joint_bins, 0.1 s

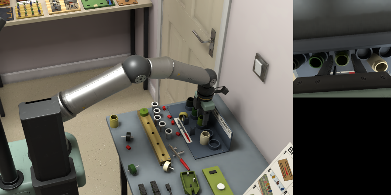R joints 96 59 19 65 -19 59 14, 84 -662 52, 0 0 -100, -100 0 0, 48. Torso joints 513. Base. Camera -1084 -27 1241, 74 -24 -63, -30 -95 1

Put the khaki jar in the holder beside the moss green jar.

128 123 128 132 129 129 128 112 128 128 128 128
